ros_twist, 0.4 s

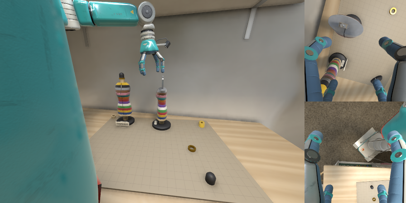R 311 -221 510, -28 -20 -94, -9 98 -19, 126, tips 0 -73 123, 72 0 123, 0 72 123, -72 0 123. L 410 494 319, 11 -4 -99, 38 -92 8, 102, tips 0 58 123, 58 0 123, 0 -57 123, -58 0 123. Base. Head 56 18. Camera 128 77 334, 54 78 -31, 82 -57 0

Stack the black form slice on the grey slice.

right_twist: {linear: {x: -0.001, y: 0.000, z: 0.000}, angular: {x: 0.00, y: 0.00, z: 0.00}}
right_gripper: {position: 0.126}
right_thumb: {thumb_x: 0.000, thumb_y: 0.000, thumb_z: 0.000}
right_index: {index_x: 0.000, index_y: 0.000, index_z: 0.000}
right_middle: {middle_x: 0.000, middle_y: 0.000, middle_z: 0.000}
right_ring: {ring_x: 0.000, ring_y: 0.000, ring_z: 0.000}
left_twist: {linear: {x: -0.215, y: -0.017, z: -0.138}, angular: {x: -0.11, y: -0.13, z: -1.27}}
left_gripper: {position: 0.102}
left_thumb: {thumb_x: 0.000, thumb_y: 0.000, thumb_z: 0.000}
left_index: {index_x: 0.000, index_y: 0.000, index_z: 0.000}
left_middle: {middle_x: 0.000, middle_y: 0.000, middle_z: 0.000}
left_ring: {ring_x: 0.000, ring_y: 0.000, ring_z: 0.000}
cmd_vel: {linear: {x: 0.000, y: 0.000}, angular: {z: 0.000}}
head: {pan: 0.00, tilt: 0.00}
